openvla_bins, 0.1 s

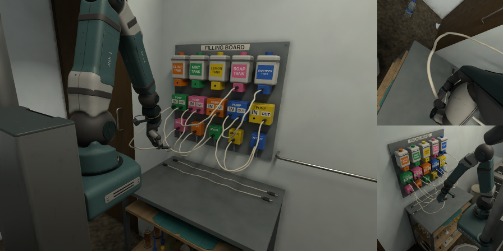R -123 104 900, 43 90 5, -42 15 90, 0, tips 18 35 107, 19 51 108, 7 45 63. Base. Camera 591, 3 -96 -28

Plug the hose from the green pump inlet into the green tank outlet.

128 110 124 129 119 122 0 128 128 128 128 128 128 128 128 128 128 128 128
